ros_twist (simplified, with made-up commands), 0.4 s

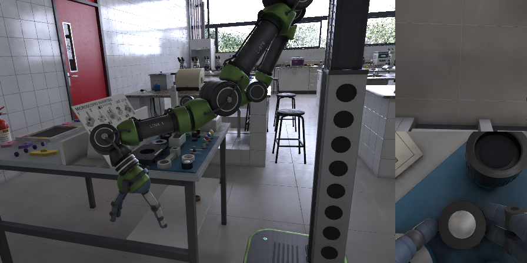R 693 -132 27, 44 -32 -84, -59 -80 0, 45, tips 0 -31 145, 12 31 147, -12 31 147. L 442 594 16, 0 0 -100, -100 0 0, 126, tips 0 75 145, 12 -74 147, -12 -74 147. Base. Camera 64 1146 438, 32 -91 -27, -95 -32 -4

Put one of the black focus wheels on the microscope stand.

right_twist: {linear: {x: 0.000, y: -0.003, z: -0.001}, angular: {x: 0.00, y: 0.00, z: 0.00}}
right_gripper: {position: 0.037}
right_thumb: {thumb_x: 0.000, thumb_y: 0.012, thumb_z: -0.003}
right_index: {index_x: 0.000, index_y: -0.009, index_z: -0.002}
right_middle: {middle_x: 0.000, middle_y: -0.011, middle_z: -0.002}
left_twist: {linear: {x: 0.000, y: 0.000, z: 0.000}, angular: {x: 0.00, y: 0.00, z: 0.00}}
left_gripper: {position: 0.126}
left_thumb: {thumb_x: 0.000, thumb_y: 0.000, thumb_z: 0.000}
left_index: {index_x: 0.000, index_y: 0.000, index_z: 0.000}
left_middle: {middle_x: 0.000, middle_y: 0.000, middle_z: 0.000}
cmd_vel: {linear: {x: 0.000, y: 0.000}, angular: {z: 0.000}}
